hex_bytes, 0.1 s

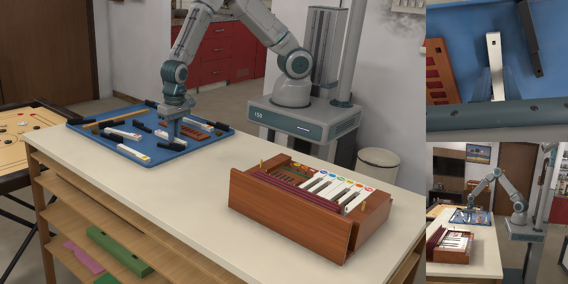R -110 526 1259, 0 100 0, -67 0 -74, 16. Base. Camera 551, 2 39 92, 100 -4 0

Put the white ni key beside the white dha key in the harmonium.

84C80C77F8027FF838FEE800800800
